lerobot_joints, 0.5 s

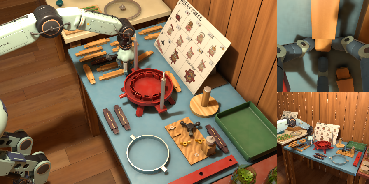R joints 16 66 45 3 61 -61, 633 -190 15, 0 0 -100, 72 69 0, 29, tips 0 -22 147, 20 12 147, -20 12 147. Torso joints 253. Base. Camera -114 -1126 1136, 45 51 -73, 74 -67 -1
{"j1.pos": 15.9, "j2.pos": 65.6, "j3.pos": 45.1, "j4.pos": 2.9, "j5.pos": 60.6, "j6.pos": -61.2, "grip.pos": 20, "thumb_x.pos": 0.0, "thumb_y.pos": -22.0, "thumb_z.pos": 146.7, "index_x.pos": 19.8, "index_y.pos": 11.6, "index_z.pos": 146.6, "middle_x.pos": -19.6, "middle_y.pos": 11.5, "middle_z.pos": 146.6, "t1.pos": 253.2, "forward.pos": 0.0, "left.pos": 0.0, "turn_left.pos": 0.0}

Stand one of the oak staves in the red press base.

{"j1.pos": 16.1, "j2.pos": 62.4, "j3.pos": 46.7, "j4.pos": 3.0, "j5.pos": 62.2, "j6.pos": -61.3, "grip.pos": 3, "thumb_x.pos": 0.0, "thumb_y.pos": -15.0, "thumb_z.pos": 143.7, "index_x.pos": 11.1, "index_y.pos": 5.2, "index_z.pos": 142.9, "middle_x.pos": -10.6, "middle_y.pos": 6.5, "middle_z.pos": 142.6, "t1.pos": 253.2, "forward.pos": 0.0, "left.pos": 0.0, "turn_left.pos": 0.0}
